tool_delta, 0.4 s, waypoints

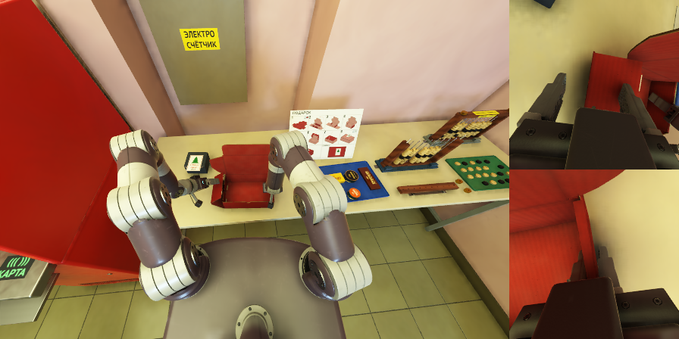R 94 825 460, 5 90 44, 100 -7 1, 16. L -228 761 454, 43 72 54, 85 -52 2, 78. Base. Head 0 54. Camera 850, 0 81 58, 100 0 0

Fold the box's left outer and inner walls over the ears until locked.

R498501505498501499494 L482543529500500501496 B500500500
